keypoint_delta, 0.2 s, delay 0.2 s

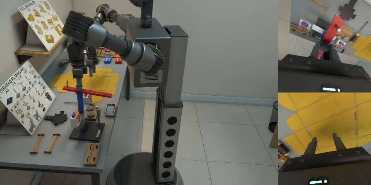R -303 904 1814, 0 100 0, 20 0 98, 53. L -282 708 1263, 0 100 0, -13 0 99, 31. Base. Camera 1002, 2 50 86, 100 -4 0

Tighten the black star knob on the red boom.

R500500500 L501500499496500513499500491
